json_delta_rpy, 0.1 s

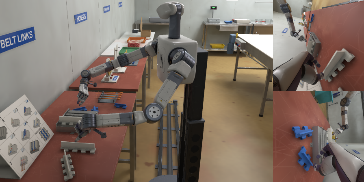R 657 -280 67, 57 22 -79, -35 94 0, 9, tips 15 29 124, 15 64 125, 7 43 74, -10 40 66, -22 39 60. L 667 240 77, 58 -20 -79, 32 95 0, 9, tips 15 -29 124, 15 -64 125, 7 -43 74, -10 -40 66, -21 -39 59. Base. Camera 610 1558 848, -19 -91 -36, -98 20 0

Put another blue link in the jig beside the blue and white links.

{"right": {"position": {"x": 0.1, "y": 0.2, "z": -5.0}}}
